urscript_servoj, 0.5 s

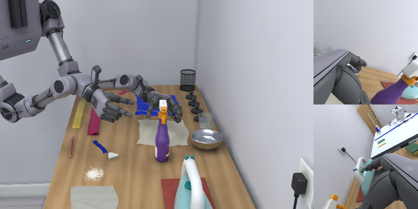R joints 26 -10 98 159 50 -89, 713 -107 215, 83 46 -31, 46 -88 -6, 71, tips 15 -12 123, 26 105 125, 5 43 74, -11 40 66, -27 37 59. L joints 28 -8 79 25 -36 44, 728 104 123, 49 -81 -33, -86 -50 -5, 96, tips 15 12 123, 26 -105 125, 5 -106 126, -16 -106 122, -39 -100 104. Torso joints 402. Base. Camera 1440 -1183 767, -46 80 -38, 86 51 1
servoj([0.4514, -0.1705, 1.7043, 2.7733, 0.8812, -1.5585]) # right
rq_move(66) # right
set_thumb([0.015, -0.012, 0.123]) # right
set_index([0.026, 0.105, 0.125]) # right
set_middle([0.005, 0.043, 0.074]) # right
set_ring([-0.011, 0.040, 0.066]) # right
set_little([-0.027, 0.037, 0.059]) # right
servoj([0.4887, -0.1435, 1.3844, 0.4342, -0.6345, 0.7645]) # left
rq_move(0) # left
set_thumb([0.015, 0.012, 0.123]) # left
set_index([0.026, -0.105, 0.125]) # left
set_middle([0.005, -0.106, 0.126]) # left
set_ring([-0.016, -0.106, 0.122]) # left
set_little([-0.039, -0.100, 0.104]) # left
set_torso([0.402])
set_base([0.000, 0.000, 0.0000])

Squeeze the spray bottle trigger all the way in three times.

servoj([0.4511, -0.1718, 1.7047, 2.7715, 0.8811, -1.5580]) # right
set_ring([-0.011, 0.040, 0.065]) # right
servoj([0.4843, -0.1360, 1.3992, 0.4403, -0.6394, 0.7604]) # left
set_index([0.025, -0.105, 0.124]) # left
set_ring([-0.016, -0.105, 0.122]) # left
set_little([-0.040, -0.101, 0.104]) # left
